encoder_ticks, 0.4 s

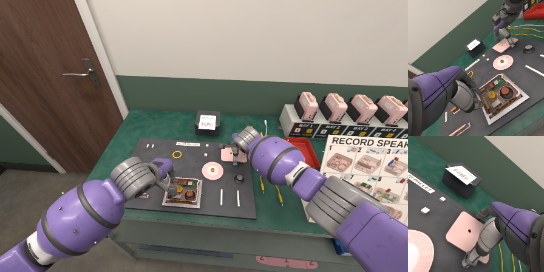R joints 59 12 -61 52 19 -48 47, 609 -87 28, 3 -1 -100, 100 0 3, 96, tips 15 -10 123, 24 105 125, 6 105 125, -10 41 60. L joints 20 37 -34 121 13 -76 42, 397 149 99, 0 0 -100, -100 7 0, 13, tips 15 -33 125, 24 -61 126, 6 -61 126, -10 -40 66. Torso joints 526. Base. Head 5 45. Camera 101 6 625, 71 6 -70, 8 -100 0
2715,2190,1354,2638,2270,1507,2581,96,15,-10,123,24,105,125,6,105,125,-10,41,60,2278,2464,1658,3427,2191,1183,2523,13,15,-33,125,24,-61,126,6,-61,126,-10,-40,66,526,0,0,2048,2100,2557

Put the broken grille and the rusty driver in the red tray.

2702,2311,1343,2911,2308,1378,2596,96,15,-11,123,24,104,124,6,106,125,-10,41,65,2272,2396,1621,3385,2095,1169,2565,13,15,-33,125,24,-60,126,6,-61,125,-10,-40,67,526,0,0,2048,2100,2557
